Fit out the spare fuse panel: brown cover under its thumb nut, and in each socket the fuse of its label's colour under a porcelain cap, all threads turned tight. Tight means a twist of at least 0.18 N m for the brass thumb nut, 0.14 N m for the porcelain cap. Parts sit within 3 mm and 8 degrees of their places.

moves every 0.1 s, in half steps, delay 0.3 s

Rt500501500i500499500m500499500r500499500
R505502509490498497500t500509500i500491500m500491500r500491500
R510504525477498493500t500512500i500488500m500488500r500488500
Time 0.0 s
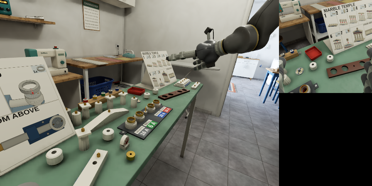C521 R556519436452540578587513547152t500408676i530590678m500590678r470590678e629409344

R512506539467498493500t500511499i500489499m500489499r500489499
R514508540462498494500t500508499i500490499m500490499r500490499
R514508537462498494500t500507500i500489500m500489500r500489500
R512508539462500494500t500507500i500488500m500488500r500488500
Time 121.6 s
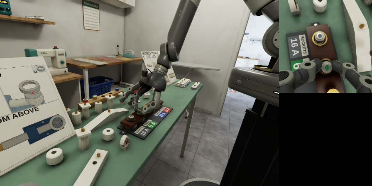C521 R504569394460587471431492572015t500482674i530594676m500520677r470595677e566417414

Re493512513
hold
hold
R501512502
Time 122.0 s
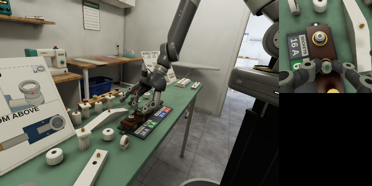C521 R504569394460587471431492572015t500482674i530594676m500520677r470595677e566417414

R500510500
hold
R499510498
R502512499
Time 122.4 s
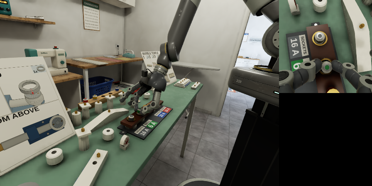C521 R504569394460587471431492572015t500482674i530594676m500520677r470595677e566417415

hold
R504512502
R504512505
R501512504
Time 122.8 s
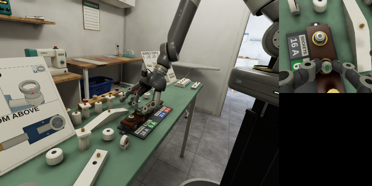C521 R504569393460587471431492572015t500482674i530594676m500520677r470595677e566417414

R498512504
R498514501
R499514498
R500514497
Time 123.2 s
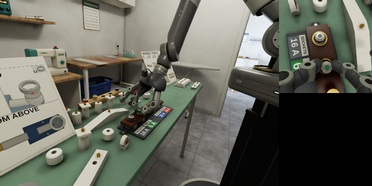C521 R504569394460587471431493572015t500482674i530594676m500520677r470595677e566417415

R503514498
R504514502
R504514505
R502516503
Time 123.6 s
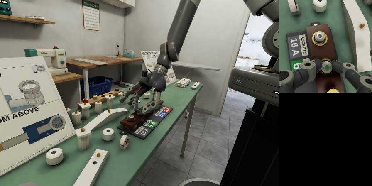C521 R504569393460587471431492572015t500482674i530594676m500520677r470595677e566417414

R501516502
hold
hold
R501500502
R501482502
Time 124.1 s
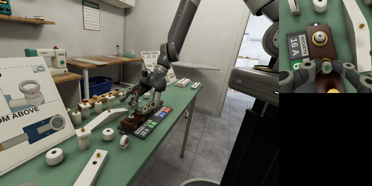C521 R504569394460587471431492572015t500482674i530594676m500520677r470595677e566417414

R499460498
R502446503498500501500
R517448522492500503500
R529456541485500504500
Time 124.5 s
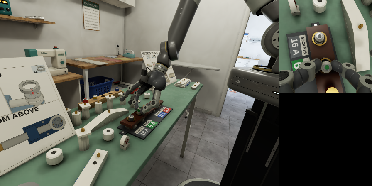C521 R504567394460587471431493572015t500481675i530594676m500520677r470595677e567415413

R524472534487500503500
R512490516
hold
R500500500
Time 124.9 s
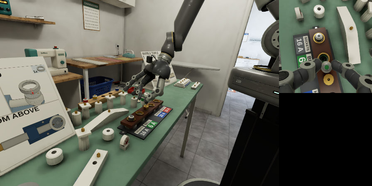C521 R507557398458585467432495573015t500481675i530594676m500520677r470595677e575408408

hold
R500500500
hold
hold
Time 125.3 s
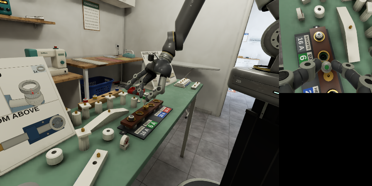C521 R509555400458584465431497573015t500481675i530594676m500520677r470595677e577408409

R482526476508500497500
R464548454512500493500
R473550462511500494500
R492538486
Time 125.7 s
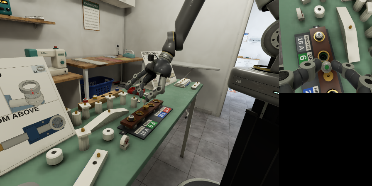C521 R508556400458584465432496573015t500481675i530594676m500520677r470595677e577408409

R502530503
R501528502
R499524498e492520526
R500516500
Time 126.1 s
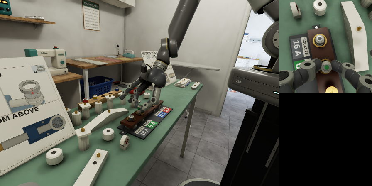C521 R504565393461587470431494572015t500481675i530594676m500520677r470595677e568413411

R502512499
R499514498
R502514499
hold
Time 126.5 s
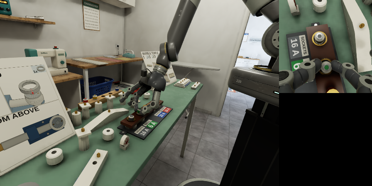C521 R504569394461587470431494572015t500481675i530594676m500519676r470595677e566417416

R503516500
R502516503
R500516503
R500518503
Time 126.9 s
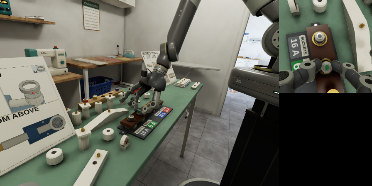C521 R504569394460587470431493573015t500481675i530594676m500520676r470595677e567417416

hold
R500520500
hold
hold
R501502502
